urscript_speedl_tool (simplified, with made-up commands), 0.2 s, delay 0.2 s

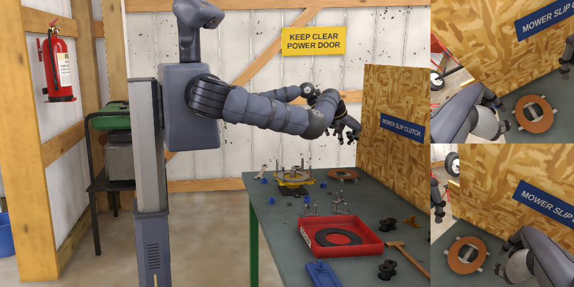R 519 370 1474, -6 97 25, 100 4 7, 5, tips 15 32 124, 15 62 126, 6 43 74, -10 40 66, -21 39 59. L 508 370 1638, -2 96 -26, -100 -3 -5, 5, tips 15 -33 124, 16 -61 125, 6 -44 74, -10 -40 66, -21 -39 59. Base. Camera 553, -1 24 97, 100 3 0

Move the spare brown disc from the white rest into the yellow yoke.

right: speedl(in_tool([-0.013, 0.003, 0.055, 0.00, 0.00, 0.00]), a=5)
right: rq_move(241)
right: set_thumb([0.000, 0.000, 0.000])
right: set_index([0.000, 0.000, 0.000])
right: set_middle([0.000, 0.000, 0.000])
right: set_ring([0.000, 0.000, 0.000])
right: set_little([0.000, 0.000, 0.000])
left: speedl(in_tool([-0.016, -0.002, 0.055, 0.00, 0.00, 0.00]), a=5)
left: rq_move(243)
left: set_thumb([0.000, 0.000, 0.000])
left: set_index([0.000, 0.000, 0.000])
left: set_middle([0.000, 0.000, 0.000])
left: set_ring([0.000, 0.000, 0.000])
left: set_little([0.000, 0.000, 0.000])
set_base([0.000, 0.000, 0.00])
